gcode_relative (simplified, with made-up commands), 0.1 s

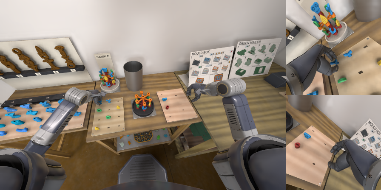R 454 -328 113, 0 0 -100, 99 13 0, 33, tips 15 23 124, 24 71 125, 7 71 125, -10 40 66, -21 39 60. L 500 279 43, 0 0 -100, -99 -13 0, 25, tips 15 -27 124, 24 -67 125, 6 -67 125, -10 -40 66, -22 -40 59. Base. Head -3 52. Camera 108 -4 594, 62 -3 -79, -5 -100 0

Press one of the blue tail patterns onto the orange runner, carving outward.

T1 G91 G1 X0.0 Y0.0 Z0.0 A0.0 B0.0 C0.0 S32.8
T2 G91 G1 X-0.2 Y-0.1 Z-0.3
